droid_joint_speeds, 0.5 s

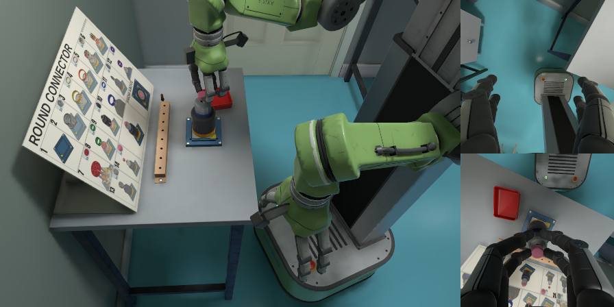R joints -1 -38 78 73 119 149 26, 407 -192 147, 0 0 -100, -7 100 0, 6, tips 19 -11 145, 18 11 144, -18 17 146, -18 -17 146. L joints 1 -40 80 74 118 150 -153, 404 201 154, 0 0 -100, 0 -100 0, 126, tips 18 74 147, 18 -74 147, -18 -74 147, -18 74 147. Torso joints 746. Base. Camera 627 383 749, -26 -52 -81, -92 40 4

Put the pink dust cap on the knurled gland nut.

[0.00, 0.00, -0.04, 0.02, 0.02, -0.02, 0.02, 0.94, 0.000, -0.012, 0.004, 0.000, 0.016, 0.006, 0.000, 0.018, 0.007, 0.000, -0.018, 0.007, 0.00, 0.00, 0.00, 0.00, 0.00, 0.00, 0.00, 0.00, 0.000, 0.000, 0.000, 0.000, 0.000, 0.000, 0.000, 0.000, 0.000, 0.000, 0.000, 0.000, 0.000, 0.000, 0.000, 0.000]
